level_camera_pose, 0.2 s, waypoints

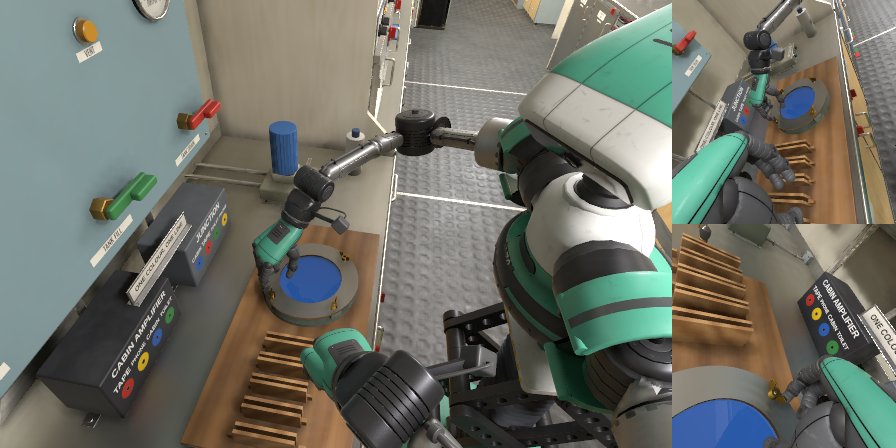R -95 660 542, -1 100 0, -75 -1 -67, 23, tips 15 21 124, 14 76 126, 6 43 74, -10 40 66, -21 39 59. L 35 502 236, 0 100 0, 34 0 -94, 25, tips 15 -27 124, 23 -67 126, 6 -68 125, -10 -40 66, -22 -39 59. Base. Camera 722, 3 68 74, 100 -4 0
R476665385499600500425499433023t500500500i500500500m500500500r500500500l500500500 L509626309500600500534500406025t500500500i500500500m500500500r500500500l500500500 B500500500

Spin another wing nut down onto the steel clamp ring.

R478665386500600500425500433008t500499500i501492499 L509625309500600500534500406025r500499499
